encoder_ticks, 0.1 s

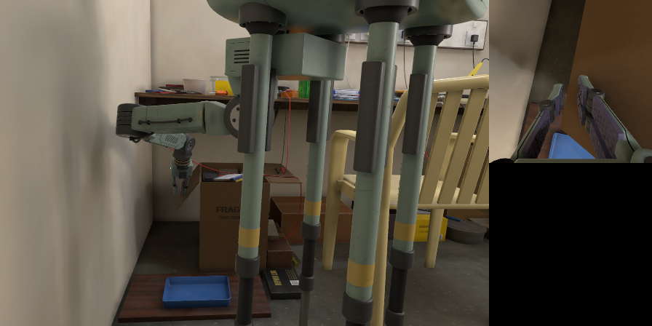R joints -22 86 106 93 115 55 -47, 801 -273 358, 37 -24 -90, -56 -83 -1, 21. Torso joints 293. Camera -339 730 764, 61 -77 -18, -78 -62 3
1794,3028,3251,3109,3353,2677,1516,21,293

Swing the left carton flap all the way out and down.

1795,3022,3256,3110,3359,2670,1522,21,293
